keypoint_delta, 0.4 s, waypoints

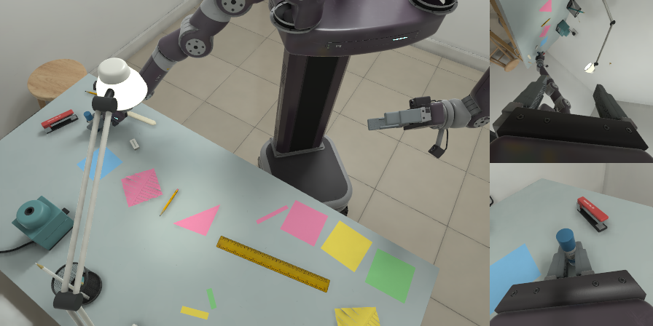R -511 861 704, -83 50 -24, -27 1 96, 18. L 323 603 500, -99 6 -9, 0 -85 -53, 90. Camera 895, 0 84 54, 100 0 0

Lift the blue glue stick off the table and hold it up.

R502479497495501517505501482 L490499496495501510503507500
